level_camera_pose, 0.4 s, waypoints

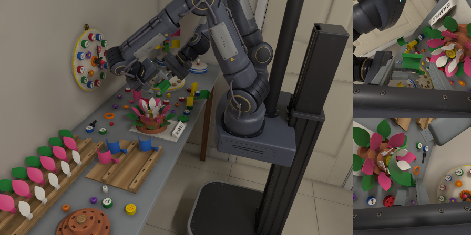R -54 483 1041, -69 71 -13, -70 -70 -15, 13. L -54 449 956, 51 61 61, -70 71 -12, 66. Base. Camera 680, 2 53 85, 100 -4 0
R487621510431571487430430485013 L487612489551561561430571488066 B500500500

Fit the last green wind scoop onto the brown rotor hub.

R488622513432573491427431494000 L483605485551561561430571488066
